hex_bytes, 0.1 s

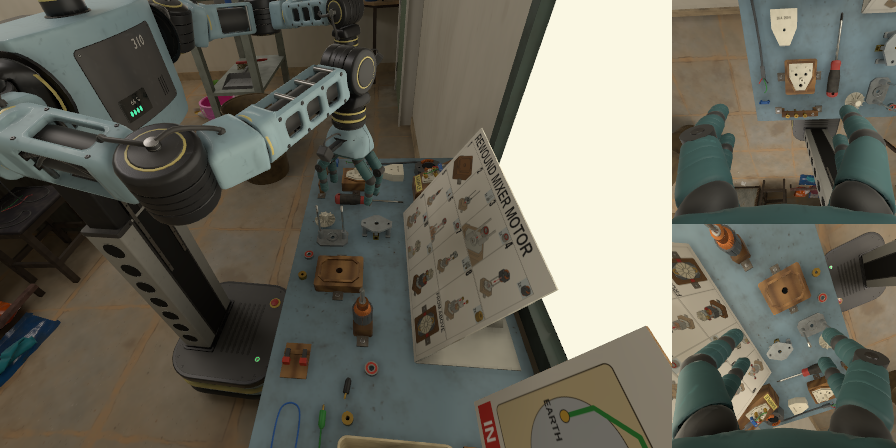R -1 390 501, -3 100 -6, -86 0 52, 83, tips 19 -50 132, 19 48 132, -19 48 132, -19 -48 132. L 9 372 860, 0 100 0, -14 0 -99, 112, tips 19 66 131, 19 -66 131, -19 -66 131, -19 66 131. Base. Camera 619, -5 70 71, 100 7 0

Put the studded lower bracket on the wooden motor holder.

7E482683382083360E36F800800800800800800800800800800800800800800800800800800000800800800800800800800800800800800800800800800
